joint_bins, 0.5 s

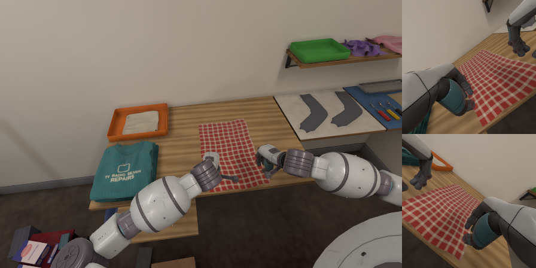R joints 92 48 -61 128 35 -86 62, 694 -113 884, 15 1 -99, 98 11 15, 14, tips 22 41 153, 30 75 155, 6 75 154. L joints 96 50 -65 127 38 -79 61, 704 111 883, 15 -3 -99, -97 17 -15, 14, tips 21 -41 153, 30 -75 154, 6 -75 154. Torso joints 334. Base. Camera 180 196 1660, 71 -6 -71, -15 -99 -6

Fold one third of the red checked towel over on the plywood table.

118 130 121 117 112 148 128 30 128 128 128 128 128 128 128 128 128 120 122 119 118 107 136 137 29 128 128 128 128 128 128 128 128 128 128 128 128 128
